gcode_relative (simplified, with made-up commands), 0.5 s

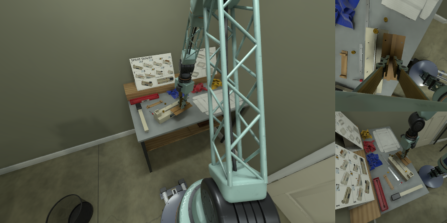R 690 -202 126, 0 0 -100, -96 -27 0, 13. Camera 54 180 792, 65 -26 -71, -37 -93 0

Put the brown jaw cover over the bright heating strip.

G91 G1 X57.3 Y33.1 Z-9.6 A0.0 B0.0 C0.0 S7.0
